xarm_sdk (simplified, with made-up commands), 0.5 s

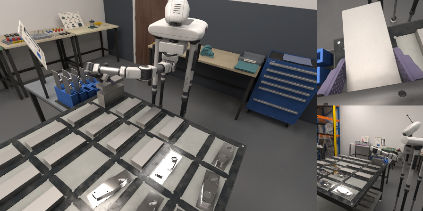R 556 -376 168, -68 19 -71, 26 97 0, 75. Base. Camera 1590 329 820, -78 -23 -58, -32 94 6
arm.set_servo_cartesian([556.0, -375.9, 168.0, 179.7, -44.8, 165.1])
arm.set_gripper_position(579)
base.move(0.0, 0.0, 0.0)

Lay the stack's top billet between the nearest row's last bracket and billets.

arm.set_servo_cartesian([557.8, -367.1, 170.6, 179.4, -45.3, 167.3])
arm.set_gripper_position(501)
